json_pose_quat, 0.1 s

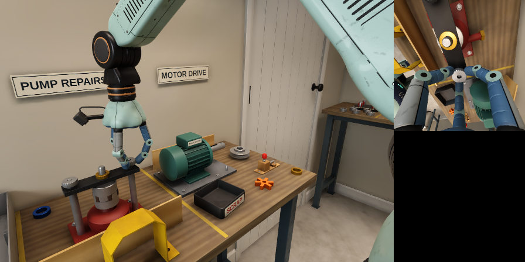R 477 174 153, 1 1 -100, 74 -67 0, 23, tips 0 -20 146, 17 10 145, -17 10 145. Base. Camera -28 329 390, 77 -55 -31, -58 -81 -2
{"arm": {"position": [0.477, 0.174, 0.153], "rotation": [0.004, -0.915, -0.404, -0.005], "gripper": 0.023, "thumb": [0.000, -0.020, 0.146], "index": [0.017, 0.010, 0.145], "middle": [-0.017, 0.010, 0.145]}, "base": [0.000, 0.000, 0.000]}

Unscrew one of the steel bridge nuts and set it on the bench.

{"arm": {"position": [0.478, 0.173, 0.154], "rotation": [0.000, -0.784, -0.620, -0.005], "gripper": 0.009, "thumb": [0.000, -0.004, 0.138], "index": [-0.003, -0.001, 0.134], "middle": [0.002, -0.001, 0.134]}}
